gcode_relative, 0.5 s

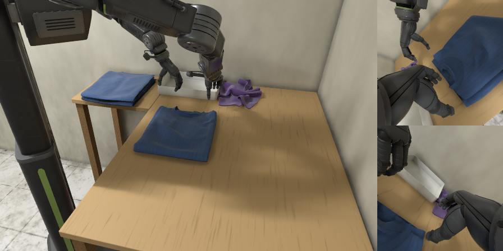R 566 -39 120, 11 12 -99, 66 73 16, 62, tips 13 2 105, 17 77 106, 4 77 105, -11 77 103, -23 79 90. L 429 84 124, -15 16 -98, -70 68 22, 63, tips 12 -2 105, 18 -77 105, 3 -77 105, -11 -77 102, -23 -76 91. Base. Camera -7 -906 612, 40 74 -54, 88 -47 0

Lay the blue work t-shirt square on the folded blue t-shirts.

T1 G91 G1 X-6.0 Y-9.3 Z-5.0 A-1.6 B1.2 C-0.1 S62.2
T1 M100 (little) -0.1 0.6 0.1
T2 G91 G1 X-7.0 Y-8.7 Z-6.2 A-1.0 B-0.9 C20.8 S62.8
